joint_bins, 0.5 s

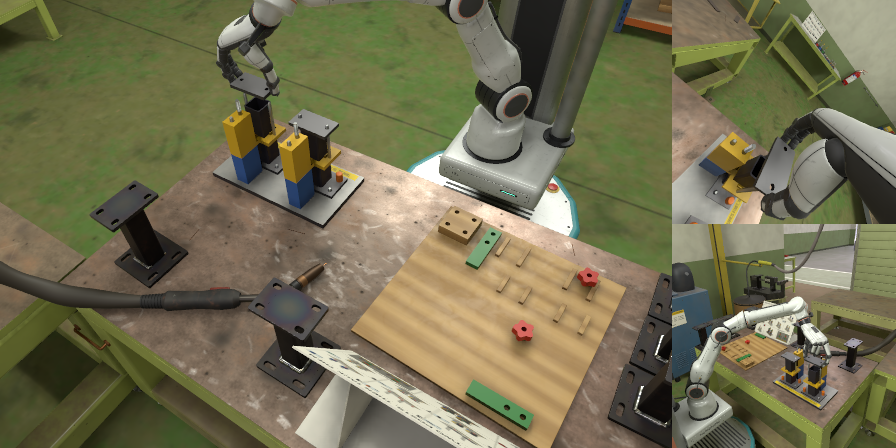R joints 36 23 59 -65 99 20, 503 -473 258, -17 1 -98, -1 -100 -1, 98, tips 22 7 177, 34 126 178, 9 126 178, -14 61 79, -31 60 72. Torso joints 172. Base. Camera 1283 312 981, -53 -39 -76, -54 84 -5

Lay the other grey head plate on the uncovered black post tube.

128 127 135 131 121 134 155 128 128 128 128 128 128 128 128 128 128 128 128 128 128 128 128 128 128 128
